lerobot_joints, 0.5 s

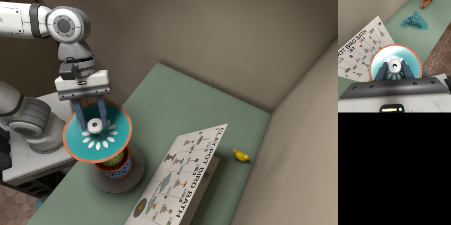R joints 23 -19 114 -38 79 -97, 287 -241 364, -12 -61 -79, -98 18 1, 39. Torso joints 353. Base. Camera 341 -541 859, 22 45 -86, 92 -39 3
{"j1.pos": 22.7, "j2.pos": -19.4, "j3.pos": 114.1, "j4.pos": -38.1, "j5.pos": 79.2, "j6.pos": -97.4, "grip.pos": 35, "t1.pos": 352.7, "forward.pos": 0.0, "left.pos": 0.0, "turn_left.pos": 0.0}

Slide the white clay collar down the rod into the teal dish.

{"j1.pos": 22.4, "j2.pos": -18.9, "j3.pos": 117.7, "j4.pos": -38.8, "j5.pos": 76.8, "j6.pos": -95.1, "grip.pos": 25, "t1.pos": 352.7, "forward.pos": 0.1, "left.pos": 0.0, "turn_left.pos": 0.0}
